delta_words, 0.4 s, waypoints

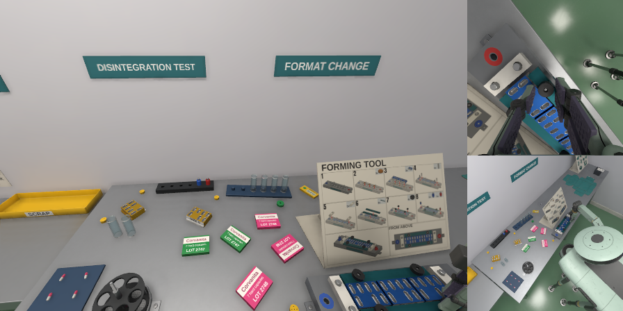R 478 468 195, 0 100 0, -57 0 -82, 33. Base. Camera 540, 0 49 87, 100 0 0

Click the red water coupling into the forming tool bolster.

R left 69 up 58 away 16 ccw 19 tipright 1 B500500500
